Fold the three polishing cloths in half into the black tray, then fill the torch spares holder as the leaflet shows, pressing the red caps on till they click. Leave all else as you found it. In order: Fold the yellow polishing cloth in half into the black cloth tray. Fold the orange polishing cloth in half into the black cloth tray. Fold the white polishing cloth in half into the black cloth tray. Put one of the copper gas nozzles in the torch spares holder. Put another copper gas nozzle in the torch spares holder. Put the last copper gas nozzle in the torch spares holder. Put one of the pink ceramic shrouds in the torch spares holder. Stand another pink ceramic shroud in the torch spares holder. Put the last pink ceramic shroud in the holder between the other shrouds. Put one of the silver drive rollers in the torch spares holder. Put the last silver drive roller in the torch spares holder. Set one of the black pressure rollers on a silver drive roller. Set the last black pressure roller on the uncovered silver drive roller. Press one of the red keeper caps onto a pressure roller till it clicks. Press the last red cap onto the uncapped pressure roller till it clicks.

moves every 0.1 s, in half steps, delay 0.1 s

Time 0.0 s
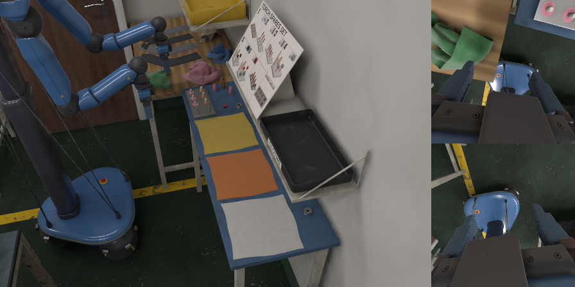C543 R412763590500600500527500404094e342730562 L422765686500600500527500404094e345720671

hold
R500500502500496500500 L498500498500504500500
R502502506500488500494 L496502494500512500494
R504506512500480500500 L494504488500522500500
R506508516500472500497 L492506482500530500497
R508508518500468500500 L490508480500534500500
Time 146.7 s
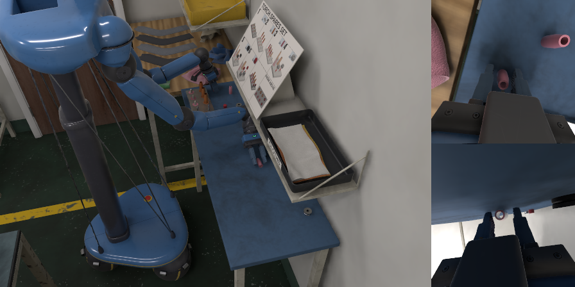C543 R534798537521554419597500525034e456741548 L486799681525596511540500408032e400751638

L500498500500500500496
hold
R500500500500500500496 L500498500500500500496
hold
R500500500500500500496
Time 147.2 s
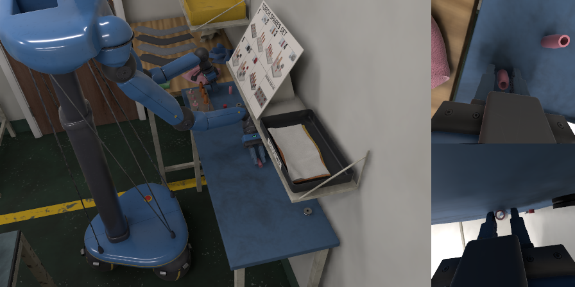C543 R534798537521554419597500525026e456741548 L486799681525596511540500408028e401751638

L500500500500500500496
R500500500500500500496
L500500500500500500496
R500500500500500500496
L500500498500500500496
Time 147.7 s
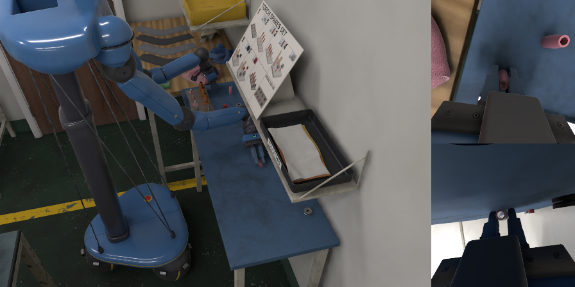C543 R534798537521554419597500525018e456741548 L486799681525596511539500408017e401751638

R500500500502500500496
R500500500502498500505 L500500500500500500496
L498500500500500500505
R500500500500500500500
L500500500
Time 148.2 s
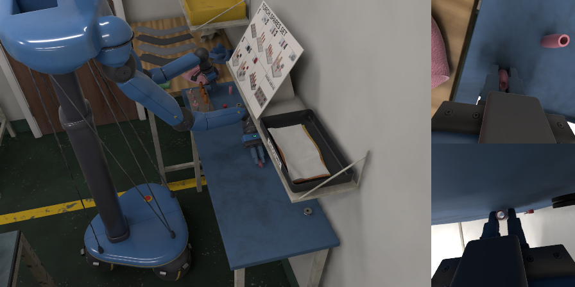C543 R534798537522555419597500526018e455742548 L486799681525596511539500408017e400751638

hold
R500498500 L500498500
R500494500 L500494500
R500488500 L500490500
R498486500 L500486500
R498486500 L500486500
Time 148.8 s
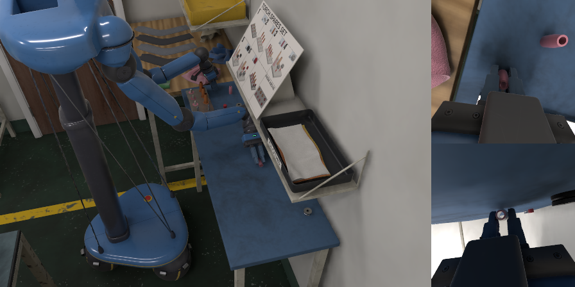C543 R535797537521555419597500525018e455742547 L486798681525596511540500408017e401751638

R500488500 L500488500
R500492500 L500492500
hold
hold
R498498500504500494500 L500496500
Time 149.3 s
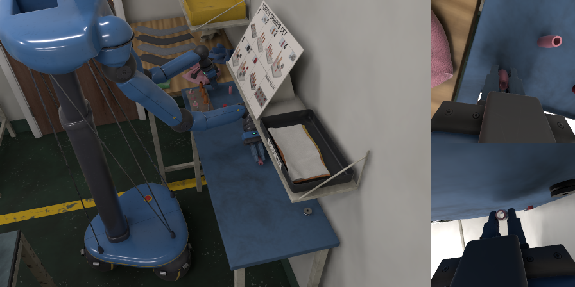C543 R534794537521555419597500525018e454742547 L486796681525596511540500408017e401751638

R494494500508500486500 L498490500
R488492500514502480500 L498484500
R486488500518502476500 L498482500
R486486502518502474500 L500482500
R488488502518502472500 L500482500
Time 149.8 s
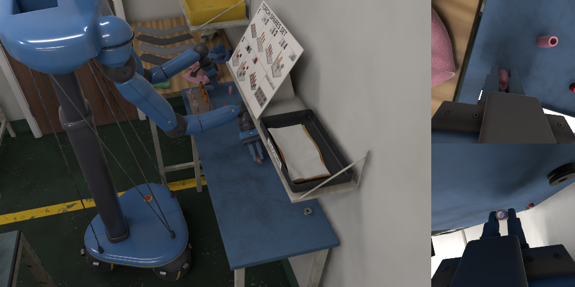C543 R532793538529559425596484524018e447747543 L486793681525596511539500408017e401751639

R488490502518502474500 L500482500
R488490504516502476500 L500484500
R490490504516502476500 L500484500
R490490502516500476500 L500484500
R490492504516500478500 L500486500
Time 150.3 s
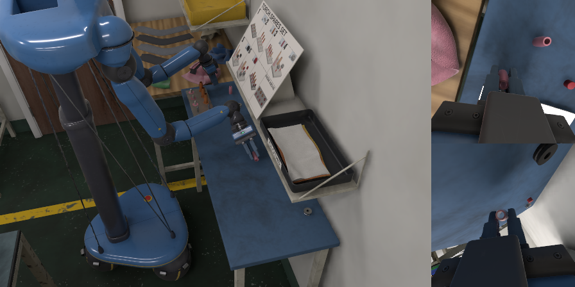C543 R529790539542562434589457517018e435752537 L486788681525596511540500408017e402750639

R490492504516502478500 L500486500
R492492504516502478500 L500486500
R492494506518502480500 L498488500
R492496506522504482500 L496488498
R494496506526504484500 L496488498
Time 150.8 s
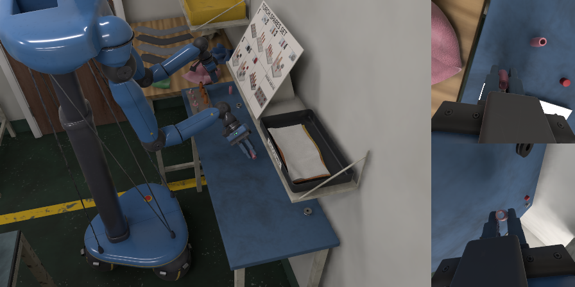C543 R527788540555561443578438508018e426754532 L486785681525596511540500408017e403750639

R492496506528504486500 L496488498
R492496508530504486500 L496486500
R494498510530504486500 L494488500
R492498510532506488500 L492490498
R492498510532506490500 L492490498
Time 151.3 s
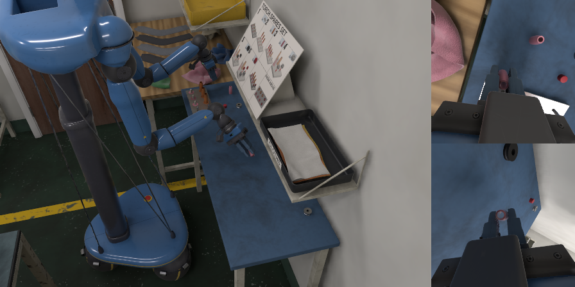C543 R525787542562566458568428486018e419755528 L485782681525596511539500408017e403750639

R492498510532506492500 L492490498
R492498510532508494500 L490492498
R492498510532508496500 L490494498
R490496512530508498500 L490496498
R490498510526508500500 L490498498
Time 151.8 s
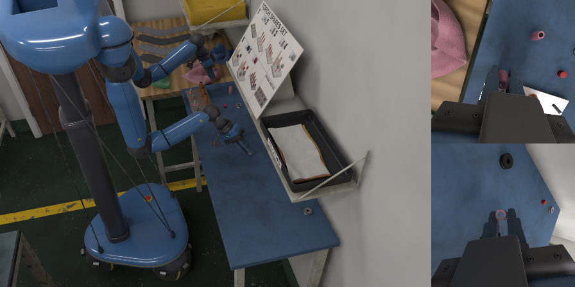C543 R523787545565572475560431460018e414756525 L482779680525596511540500408017e401751639

R494500506514504502500 L494500498
L498500498
R500498500500500500500
hold
R500500502502502500500 L498500500
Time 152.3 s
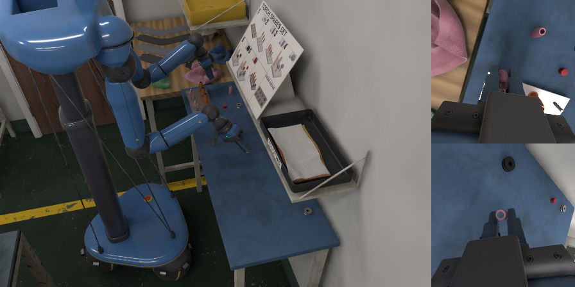C543 R521787547564575481559437450018e412756524 L481779680525596511540500408017e400751638

R496498506514506502500 L490498498
R490498512524508504500 L482498496
R486498516530510506500 L476500494
R486498520534512506500 L470500492
R486498522536512508500 L466500492
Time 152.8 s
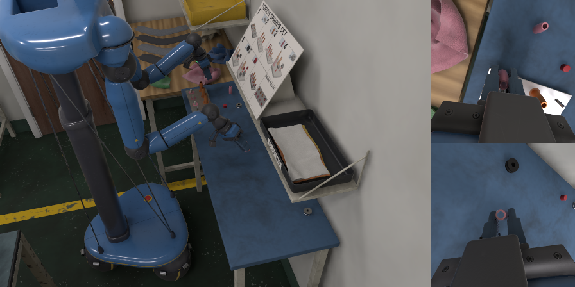C543 R520786549561578490557447437018e412756524 L478779679525596511540500408017e397752637

R486498522536510508500 L464498490
R486496524532510508500 L464498490
R486496526530510508500 L464500490
R484496528528506506500 L466500492
R484496530524504506500 L468500492
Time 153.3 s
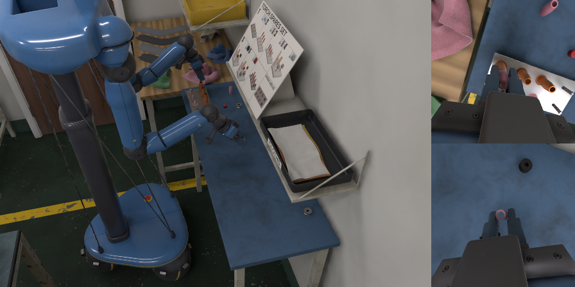C543 R516786556555583509552474418018e410756523 L468779677525596511540500408017e389754633

R484496530518502504500 L472500492
R482496532514500504500 L476502494
R480496536512496506500 L478504494
R478496542510490506500 L480506496
R476496546508486506500 L480510496
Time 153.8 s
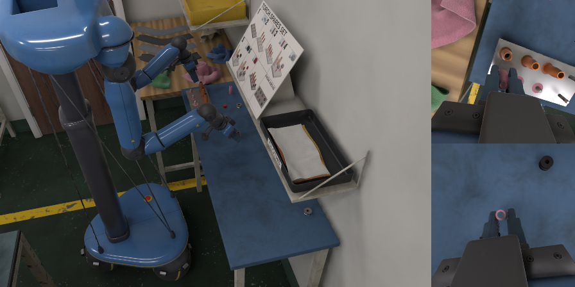C543 R511785565552583523552491415018e409755523 L460780675525596511539500408017e383755630

R473496550506482506500 L482512496
R473496554504478508500 L484514496
R473496554504478506500 L486516496
R473498552502478504500 L492514498
R473498548502478504500 L494514498
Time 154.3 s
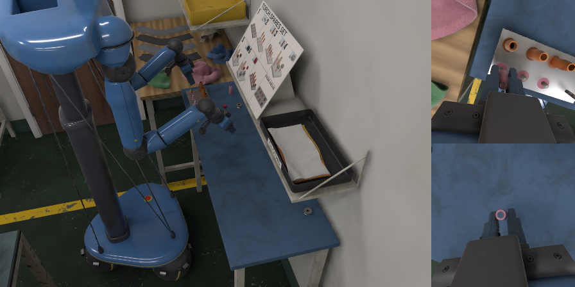C543 R504784579542584535566499425018e411756523 L456783674525596511540500408017e378756627

R474498546500478502500 L496514498
R475498548500476500500 L498514500
R473498548500474500500 L498514500
R472498544500474500500 L498514500
R480500534502480500500 L498510500
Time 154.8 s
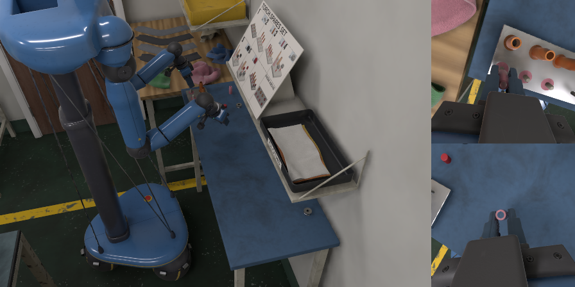C543 R497784592532584544581500441018e414756525 L455787673525596511540500408017e376756626

R488500522502488500500 L498506498
R494498510500494500500 L500504498
hold
hold
hold
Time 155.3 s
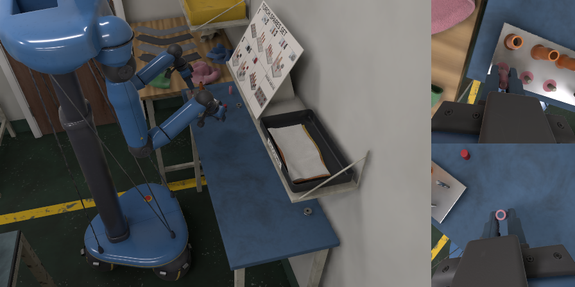C543 R494783598527584547587500451018e415756526 L455789673525596511540500408017e376756625

hold
R498500500 L500500500
L500504500
L498508500
L498510500
L500510500
L500510500
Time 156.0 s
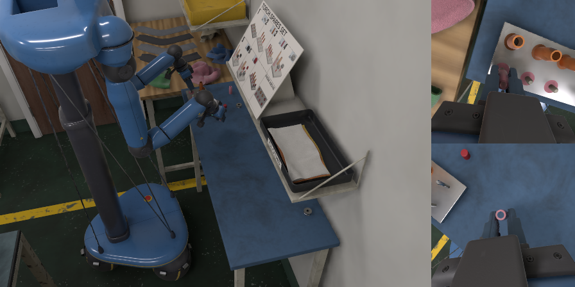C543 R494784598527584547587500451018e415756526 L455791673525596511540500408017e375756625

L500510500
L498510500
L498510500
L498510500
L498510498
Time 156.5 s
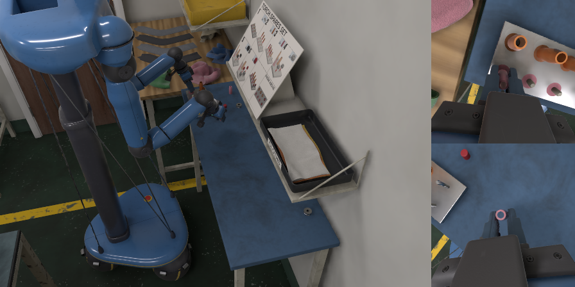C543 R494784598527584547587500451018e415756526 L455794674526596511539500408017e375756625

L498508500
hold
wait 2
L498500498500500500515
hold
hold
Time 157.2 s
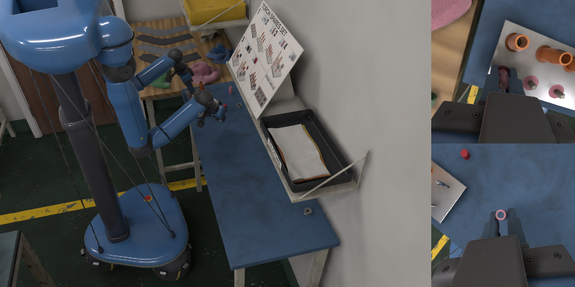C543 R494784598527584547587500451018e415756526 L455795673526596511539500408017e374756625

hold
L500498500
hold
R498500504 L500490500
R492498512 L500476500
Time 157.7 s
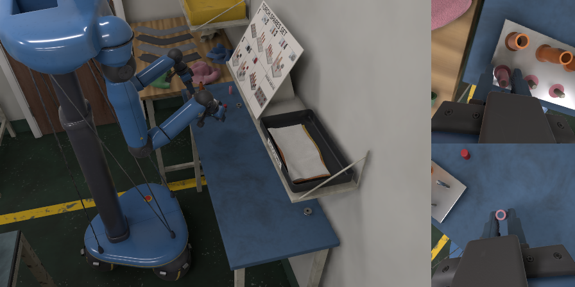C543 R494784598527584547587500451018e415756526 L455795673525596511539500408032e374756624

R484498522 L500460500
R476498530 L500450500
R470498538 L504452502
R468498542 L508466502
R468498544 L518480502
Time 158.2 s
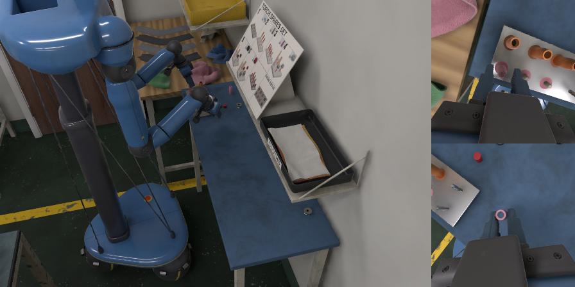C543 R488783606527584547587500450018e415756526 L455784673526596511540500408032e377756626

R466498546 L532486506
R464500546 L544488508
R465498548 L552490507
R464498546 L556492507
R466500544 L556494507
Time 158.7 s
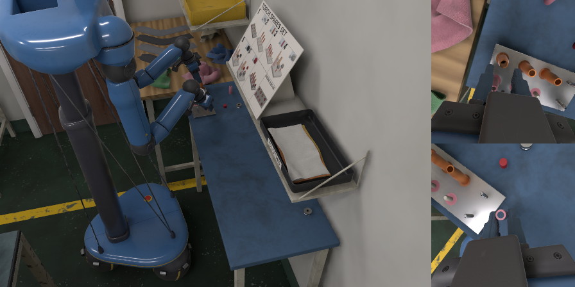C543 R479783619527584547587500450018e416755529 L466781675525596511540500408032e386755631

R468500542502498500500 L554498503
R470498540502496500500 L554500501
R470500538500496502500 L556498499
R472500536500496500500 L558498499
R472500536500494500500 L558500497
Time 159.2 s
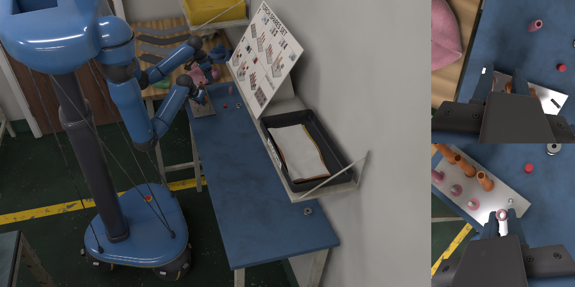C543 R470783630526584548588500452018e418755533 L482780676525596511539500408032e398752636

R472500536500494500500 L558502495
R474502534502496500500 L558502493
R478504534 L558502493
R478510534500498500500 L556506493
R478518532 L554512495
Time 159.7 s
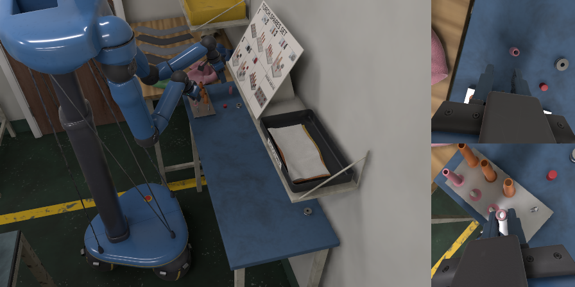C543 R463784640525584549589500455018e419754539 L498781674525596511539500408032e410747639

R484520526 L546512496
R488516518 L532508496
R492510510 L518504496
L506502498
hold
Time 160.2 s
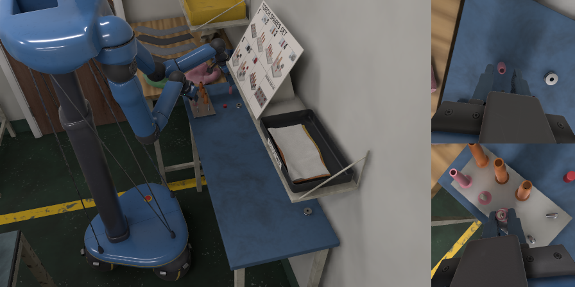C543 R460788645524584549590500456018e419754542 L507784673525596511539500408032e418743641

R500498500
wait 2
R500502500
R500504500
R500508500
R500510498
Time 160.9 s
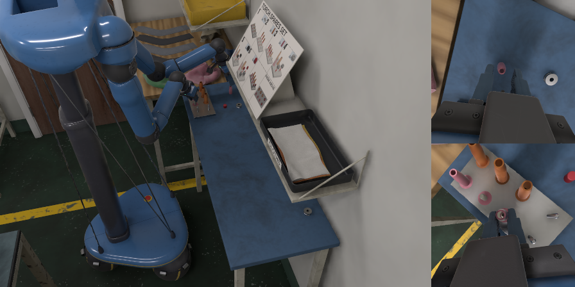C543 R460789646524584549590500456018e419753542 L507784673525596511539500408032e418743641

R500512498
R500510500
R500510500
R498512500
R498512500
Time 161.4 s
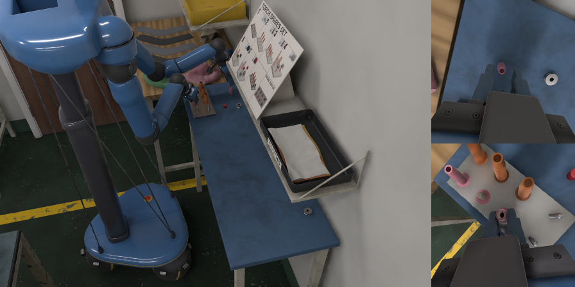C543 R460792645524584549590500456018e419754542 L507784673525596511539500408032e418743641

R500510500
R500510500
R500508500
hold
hold
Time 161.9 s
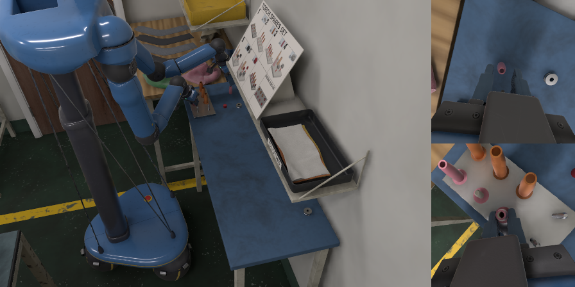C543 R460795646524584549590500456018e419754542 L507784673525596511539500408032e418743641

hold
R500498500500500500514
hold
hold
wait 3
R496490494
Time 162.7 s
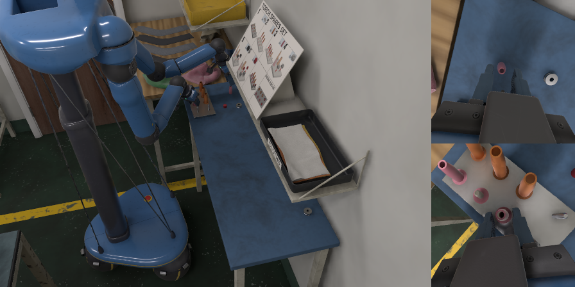C543 R460795646524584549590500456032e419754542 L507784673525596511539500408032e418743641

R490470488
R488456478
R492452466
R506460454500504500500
R523474442498508502500
